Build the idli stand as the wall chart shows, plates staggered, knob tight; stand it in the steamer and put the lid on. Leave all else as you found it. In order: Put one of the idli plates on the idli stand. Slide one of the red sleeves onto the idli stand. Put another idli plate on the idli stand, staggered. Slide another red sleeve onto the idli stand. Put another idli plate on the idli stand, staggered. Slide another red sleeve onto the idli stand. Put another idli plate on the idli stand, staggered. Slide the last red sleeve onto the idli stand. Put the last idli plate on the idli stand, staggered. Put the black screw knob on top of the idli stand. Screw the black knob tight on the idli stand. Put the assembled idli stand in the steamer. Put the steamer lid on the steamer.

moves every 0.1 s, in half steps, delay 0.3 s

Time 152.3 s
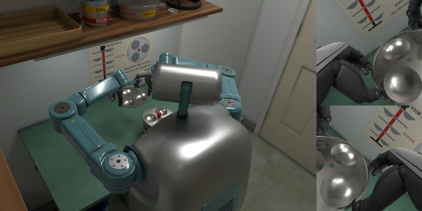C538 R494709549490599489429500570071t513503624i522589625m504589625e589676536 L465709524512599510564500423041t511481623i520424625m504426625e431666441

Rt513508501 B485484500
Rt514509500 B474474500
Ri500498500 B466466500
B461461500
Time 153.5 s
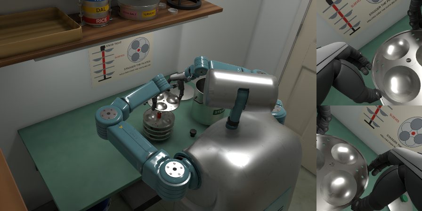C538 R536709544489599489429500570070t515504624i521589625m504589625e630676531 L507708519511599510564500423044t511483624i520423625m504426625e472666436

Rt514508500
hold
hold
R498500485 L517502490
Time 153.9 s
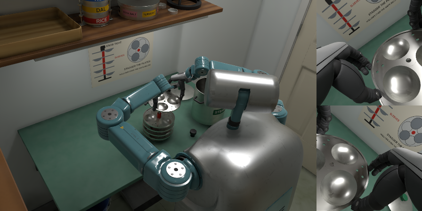C538 R535709544490599489429500570070t515504624i521589625m504589625e629676531 L506709519511599510564500423044t511483624i520423625m504426625e471666436

R508502470498500501500 L525504476
R519506450 L539506455502500499500
R529510435498500501500 L548510440502498499500
R535512424499498503500 L556514429499498498500
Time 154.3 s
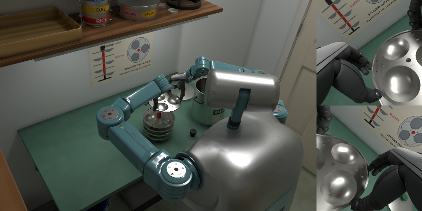C538 R536709543490599489428500570070t515504624i521589625m504589625e631677531 L507709517511599510564500423044t511483624i519422625m504426625e471666436

R537514421498498501500i500498501 L558514425499498498500e495502496
R536514422498498501500 L557514426e501500502
R534512427 L552512431501500497500e505504504
R524510442498500501500 L542510448499500498500
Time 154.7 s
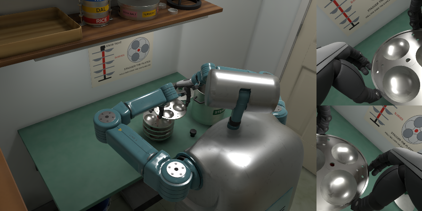C538 R544712530490599489427500568070t515504624i521589625m504589625e639678529 L515712504511599510566500425044t510483624i519422625m504426625e469668434

R514506460498500501500t513509500i500499500 L531506466499500498500
R503504477 L522504485
R497500490i500499499
L510498501
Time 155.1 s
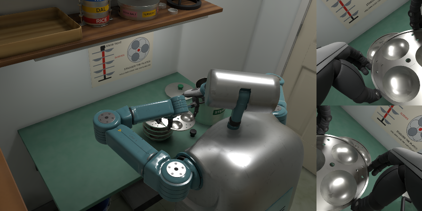C538 R551714517490599489425500567070t515504624i521589626m504589625e644678527 L523714491511599510567500426044t510483624i519422625m504426625e469668434

Ri501499499 L510498501502502499500
hold
hold
R480496509498502501500 L494496517
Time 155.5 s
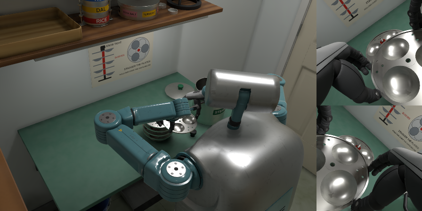C538 R552715516490599489425500566070t515504624i520589625m504589625e644678527 L524714489511599510567500426044t510483624i519422625m504426625e470669434

R464494525t514510500 L479494535499504498500
R447494544497504502500i501499501 L461494552
R435494556497504502500e446498515 L452494565498502497500e492494491
R429496562498502501500i501499501 L445494569e494494494
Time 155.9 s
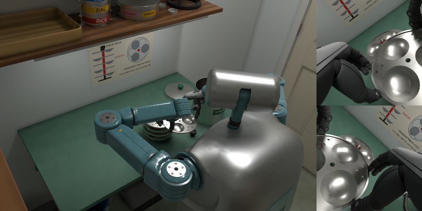C538 R550714518491599488425501566070t515504624i521589625m504589625e642679528 L522714491511599510567500426044t510483624i519422625m504426625e469669433

R428498560 L445496569e499498498
R436500553 L452502560e500504500
R446502543 L462506550e501506502
R462510526i500499500 L478512534
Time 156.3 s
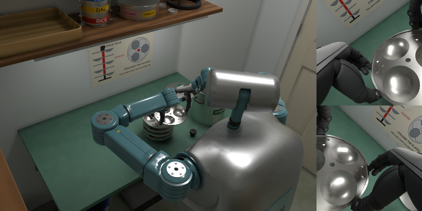C538 R538714530491599487426503567070t515504624i521589626m504589625e631678530 L510713504512599508567498426044t510483624i519422625m504426625e467668432

R475514512t513509500 L491514521
R485514502 L503514510
R491512496 L509512504
L511508503
